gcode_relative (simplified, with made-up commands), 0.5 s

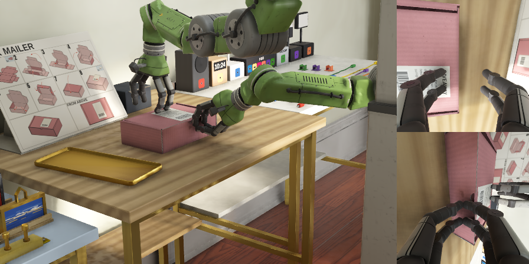R 488 -30 829, 83 0 -55, 55 0 83, 0, tips 19 -6 146, 18 7 146, -18 6 147, -18 -7 146. L 661 -11 867, 14 0 -99, 99 0 14, 69, tips 18 44 147, 18 -41 146, -18 -41 146, -18 44 146. Base. Camera -559 1241 1316, 61 -73 -29, -77 -63 -3

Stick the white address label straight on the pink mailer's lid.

T2 G91 G1 X-42.5 Y-0.1 Z-1.3 A0.0 B0.0 C0.0 S74.1
T2 M100 (index) 0.0 -2.5 0.2
T2 M100 (middle) 0.0 -2.1 0.2
